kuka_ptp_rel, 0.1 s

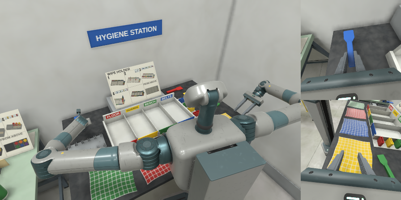R joints 70 93 -81 89 -41 93 -108, 377 -532 122, -13 76 -64, 99 17 0, 54. L joints 87 82 -101 106 -135 47 58, 650 610 78, 68 21 -70, 25 -97 -5, 23. Torso joints 665. Base. Camera -376 334 982, 78 -20 -60, -28 -96 -4

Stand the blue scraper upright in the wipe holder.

L: PTP_REL {A1 0.89, A2 0.87, A3 0.76, A4 2.95, A5 0.24, A6 1.99, A7 -3.44}
L: GRIP(1.4)
